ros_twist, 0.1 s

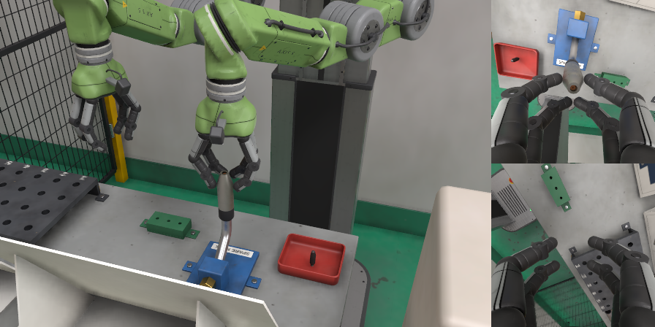R 498 -291 196, 0 0 -100, 91 -42 0, 39, tips 18 -28 146, 18 28 147, -18 27 147, -18 -28 146. L 533 -44 179, 1 -2 -100, 17 -98 2, 27, tips 19 21 146, 18 -22 145, -18 -8 146, -18 9 145. Base. Camera 1146 204 627, -80 -28 -54, -33 95 -1

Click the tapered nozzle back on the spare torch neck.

right_twist: {linear: {x: 0.000, y: 0.000, z: 0.000}, angular: {x: 0.00, y: 0.00, z: 0.00}}
right_gripper: {position: 0.039}
right_thumb: {thumb_x: 0.000, thumb_y: 0.000, thumb_z: 0.000}
right_index: {index_x: 0.000, index_y: 0.000, index_z: 0.000}
right_middle: {middle_x: 0.000, middle_y: 0.000, middle_z: 0.000}
right_ring: {ring_x: 0.000, ring_y: 0.000, ring_z: 0.000}
left_twist: {linear: {x: -0.006, y: -0.008, z: 0.113}, angular: {x: 0.00, y: 0.00, z: 0.00}}
left_gripper: {position: 0.058}
left_thumb: {thumb_x: 0.000, thumb_y: 0.052, thumb_z: -0.007}
left_index: {index_x: 0.000, index_y: -0.050, index_z: 0.003}
left_middle: {middle_x: 0.000, middle_y: -0.082, middle_z: 0.000}
left_ring: {ring_x: 0.000, ring_y: 0.072, ring_z: 0.000}
cmd_vel: {linear: {x: 0.000, y: 0.000}, angular: {z: 0.00}}
